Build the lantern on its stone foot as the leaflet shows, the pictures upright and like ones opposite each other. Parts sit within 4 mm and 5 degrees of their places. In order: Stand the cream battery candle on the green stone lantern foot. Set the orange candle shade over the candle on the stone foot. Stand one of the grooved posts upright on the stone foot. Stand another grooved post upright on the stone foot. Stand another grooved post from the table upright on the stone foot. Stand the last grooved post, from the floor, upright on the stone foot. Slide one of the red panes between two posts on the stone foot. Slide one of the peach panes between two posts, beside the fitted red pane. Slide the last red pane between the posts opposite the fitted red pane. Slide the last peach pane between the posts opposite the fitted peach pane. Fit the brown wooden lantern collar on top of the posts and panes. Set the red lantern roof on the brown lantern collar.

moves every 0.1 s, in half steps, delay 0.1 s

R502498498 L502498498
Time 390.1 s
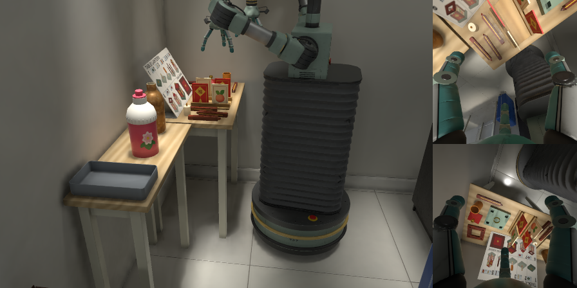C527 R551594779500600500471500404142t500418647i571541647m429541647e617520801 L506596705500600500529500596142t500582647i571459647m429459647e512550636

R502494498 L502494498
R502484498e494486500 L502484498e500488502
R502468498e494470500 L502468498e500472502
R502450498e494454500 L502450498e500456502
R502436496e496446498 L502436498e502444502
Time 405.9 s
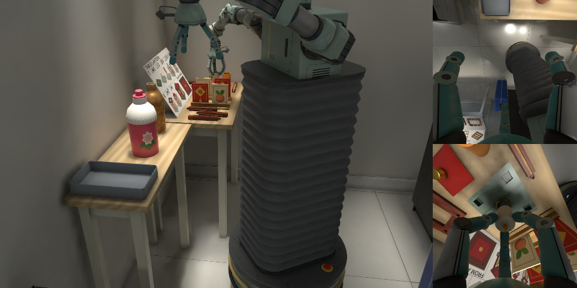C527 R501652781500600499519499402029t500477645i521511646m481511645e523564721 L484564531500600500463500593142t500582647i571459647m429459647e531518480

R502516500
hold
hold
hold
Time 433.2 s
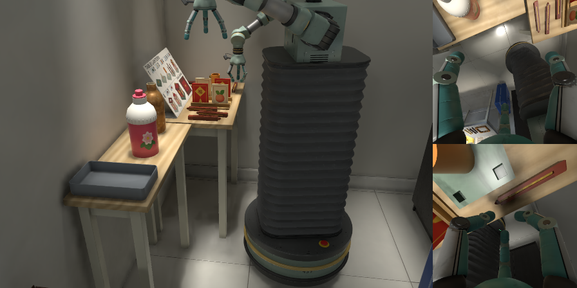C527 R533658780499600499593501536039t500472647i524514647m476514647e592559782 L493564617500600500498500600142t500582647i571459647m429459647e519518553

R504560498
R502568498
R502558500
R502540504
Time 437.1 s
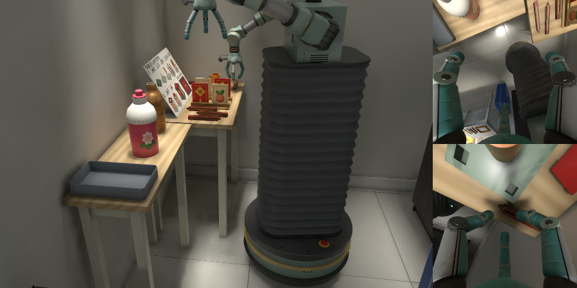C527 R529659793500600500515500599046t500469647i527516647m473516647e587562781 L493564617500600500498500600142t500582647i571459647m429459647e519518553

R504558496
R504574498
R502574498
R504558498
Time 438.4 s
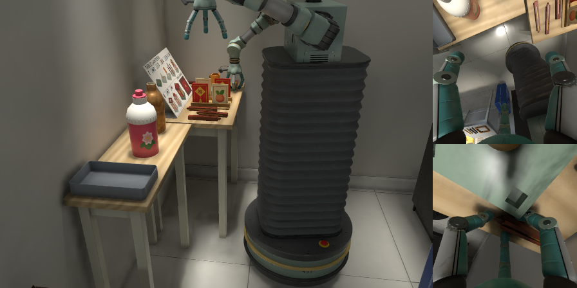C527 R529675793500600500516500599041t500469647i524514648m476514648e580569780 L492564617500600500498500600142t500582647i571459647m429459647e519518553

Ri496497501m504498501
Ri496497501m504498501
Ri496498500m505497500
Ri495497500m505497500
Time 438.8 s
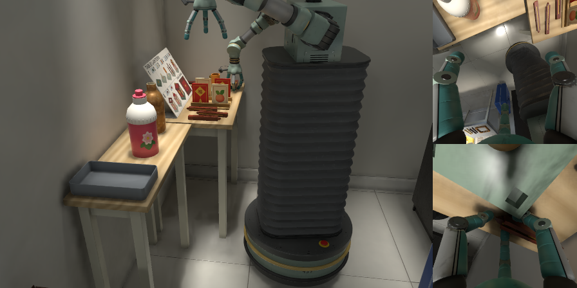C527 R529675793500600500516500599036t500469647i520511649m480512649e580569780 L493564617500600500498500600142t500582647i571459647m429459647e519518553

Ri494497499m506496499
Ri494497499m506496499
Ri493497499m507496498
Ri493497498m507497498
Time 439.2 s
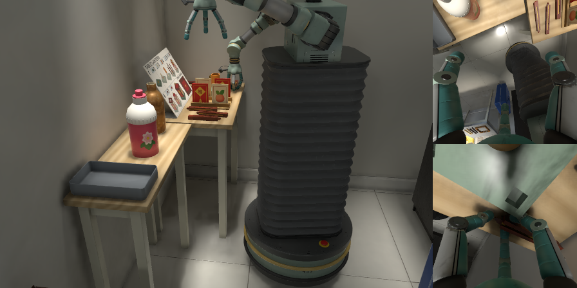C527 R529675793500600500516500599029t500469647i516509649m484509649e580569780 L493564617500600500498500600142t500582647i571459647m429459647e519518553

hold
hold
R502478496i493499498
R502454496
R502414496
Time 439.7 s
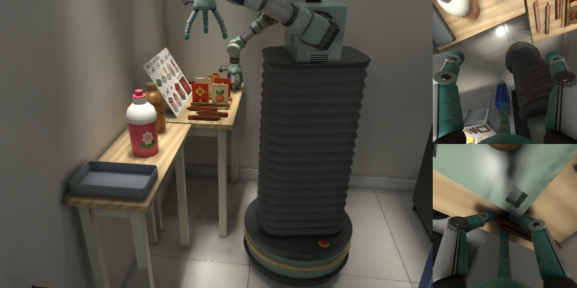C527 R529674793500600500516500599028t500469647i516508649m484507649e581569780 L492564617500600500498500600142t500582647i571459647m429459647e519518553

R500382498
R502356498
R502344498500502500500
R502338498500512500500e552458503
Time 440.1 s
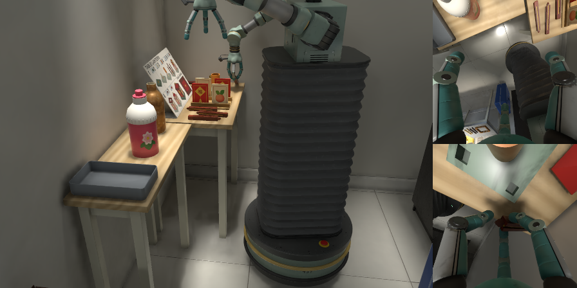C527 R529655793500600500516500599027t500469647i516508649m484507649e588561782 L493564617500600500498500600142t500582647i571459647m429459647e519518553

R500340498500528500500e540472500
R486362499500554500500
R466394500500576500500
R442438503500592500500
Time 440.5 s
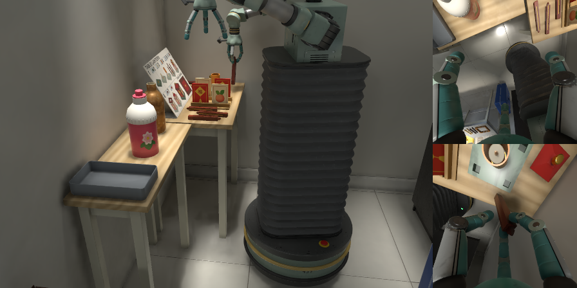C527 R528631793499600500534500594027t500469647i516508649m484507649e596555782 L493564617500600500498500600142t500582647i571459647m429459647e518518553

R420474506500600500500
R405496507500602500500
R399506508500602500500
R397508508500600500500
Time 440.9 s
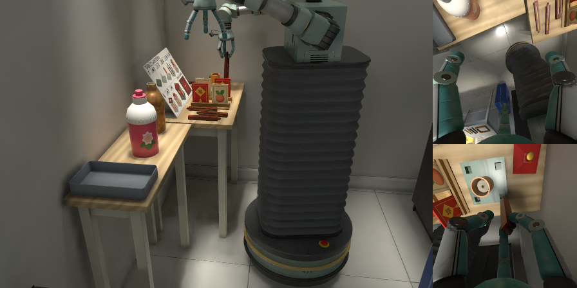C527 R515626794500600500579500562027t500469647i516508650m484507649e586559781 L492564617500600500498500600142t500582647i571459647m429459647e518518553

R399510506502600500500
R403510507502598500500
R410510505502592500500
R428514504502572500500
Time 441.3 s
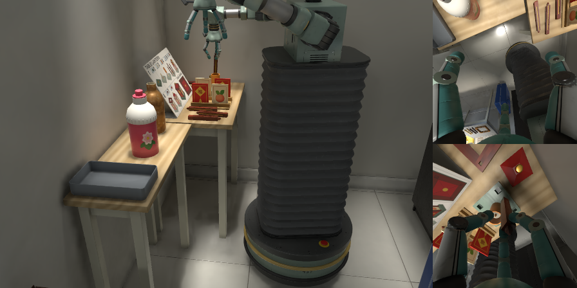C527 R498629796500600500600500509027t500469647i516508650m484507649e568566778 L492564617500600500498500600142t500582647i571459647m429459647e519518553

R450516501502550500500
R476512501502528502500
R492506500
hold
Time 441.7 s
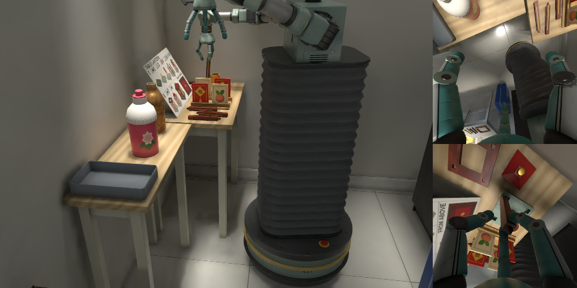C527 R489631796500600500598500481027t500469647i516508650m484507649e557569773 L492564617500600500498500600142t500582647i571459647m429459647e519518553

hold
hold
hold
hold
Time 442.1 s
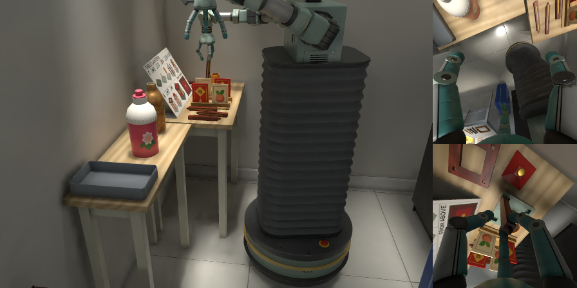C527 R489632796500600500598500480027t500469647i516508650m484507649e557569773 L493564617500600500498500600142t500582647i571459647m429459647e519518553

hold
hold
hold
R506496498502498500500
R510498497502496498500
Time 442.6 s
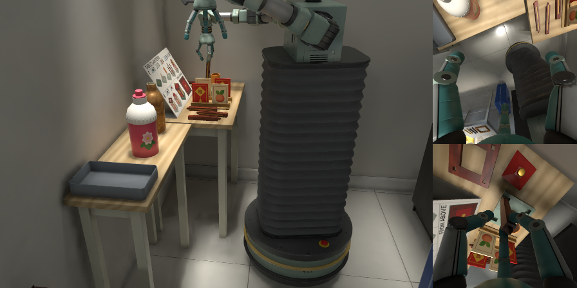C527 R489632796500600500598500480027t500469647i516508650m484507649e557569773 L493564617500600500498500600142t500582647i571459647m429459647e519518553

R514500495502496498500
R516502495502496498500
R514504495
R510506497
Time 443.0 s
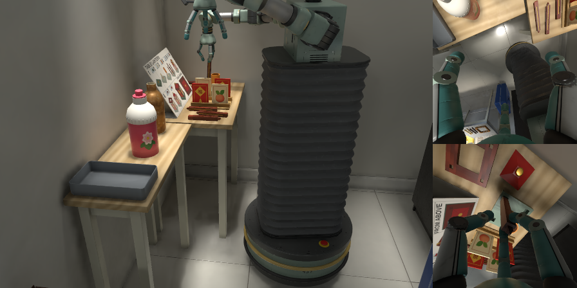C527 R491632796501600502598500482027t500469647i516508650m484507649e558569774 L492564617500600500498500600142t500582647i571459647m429459647e519518553

R506508496500498500500
R504510496
R502510498
R500510498
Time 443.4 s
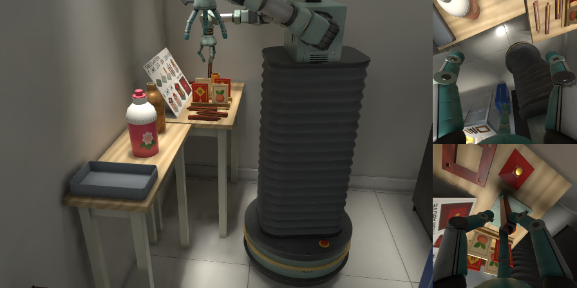C527 R492634796501600502599499483027t500469647i516508650m484507649e559570774 L493564617500600500498500600142t500582647i571459647m429459647e519518553

R498508498
R494506498
R492506500
R492506500
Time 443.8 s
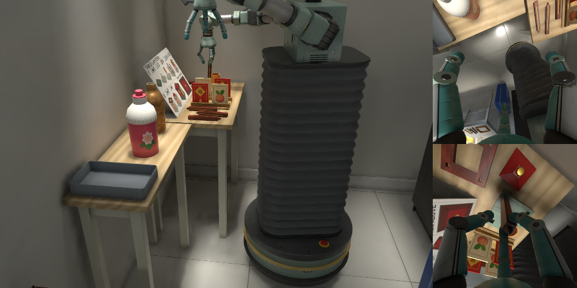C527 R491636796501600501599499483027t500469647i516508650m484507649e558571774 L493564617500600500498500600142t500582647i571459647m429459647e519518553

R494506500
R496508500
R500510498
R502510498
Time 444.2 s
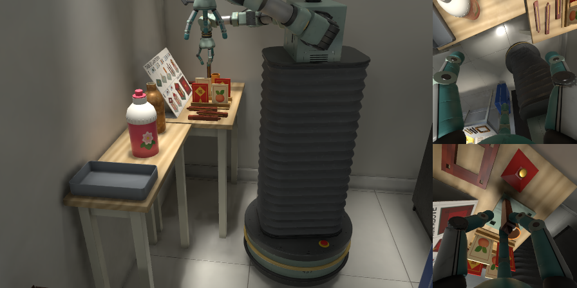C527 R489638797501600502599499483027t500469647i516508650m484507649e556572773 L492564617500600500498500600142t500582647i571459647m429459647e519518553

R502510498
R502510498
hold
R504502496
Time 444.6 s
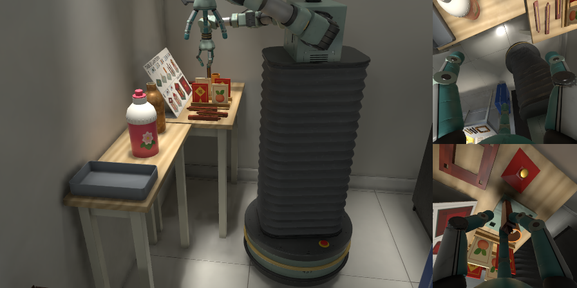C527 R489641797501600502599499483027t500469647i516508650m484507649e555573772 L493564617500600500498500600142t500582647i571459647m429459647e519518553

hold
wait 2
R502498498
Ri497499499m503500499
Ri501500500m499500500
